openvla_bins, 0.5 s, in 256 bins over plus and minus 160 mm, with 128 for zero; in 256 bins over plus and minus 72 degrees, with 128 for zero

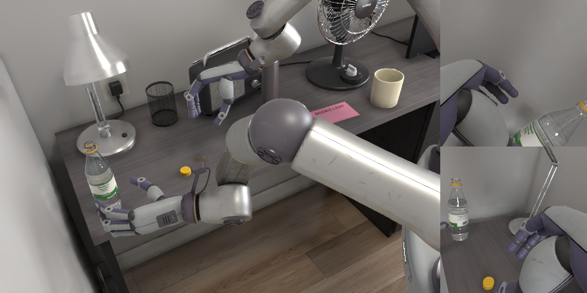R -35 -73 1004, -25 92 30, -93 -32 21, 44, tips 16 21 137, 25 82 138, 5 82 138, -15 82 134. L -217 103 899, -77 -30 56, 63 -53 57, 79, tips 16 -4 137, 27 -99 138, 6 -99 138, -16 -99 134. Camera 745, -7 -76 -64

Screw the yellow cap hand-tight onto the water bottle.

101 165 141 140 104 105 107 128 128 128 128 128 128 128 128 128 128 128 128 128 128 128 128 128 129 190 128 128 128 128 128 128 128 128 128 128 128 128
